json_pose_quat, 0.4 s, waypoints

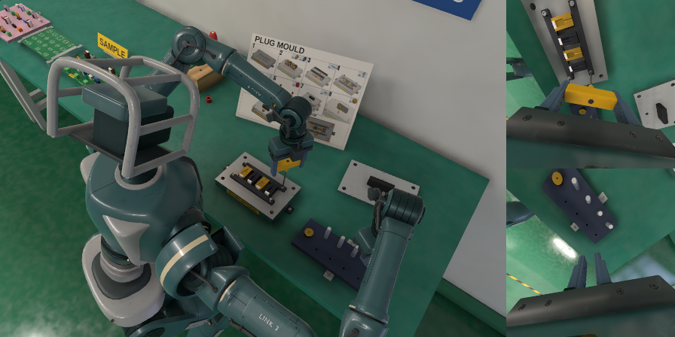R 381 -401 182, -1 0 -100, 97 -24 -1, 16. L 404 -71 150, -1 -1 -100, 98 -21 -1, 75. Base. Camera -48 -517 944, 37 49 -79, 82 -57 2
{"right": {"position": [0.381, -0.401, 0.182], "rotation": [0.001, -0.788, -0.616, 0.005], "gripper": 0.016}, "left": {"position": [0.404, -0.071, 0.150], "rotation": [0.000, -0.777, -0.629, 0.007], "gripper": 0.075}, "base": [0.000, 0.000, 0.000]}

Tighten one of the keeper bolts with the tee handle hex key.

{"right": {"rotation": [0.002, -0.785, -0.619, 0.003]}, "left": {"position": [0.404, -0.073, 0.147], "rotation": [0.001, -0.778, -0.628, 0.001], "gripper": 0.066}}
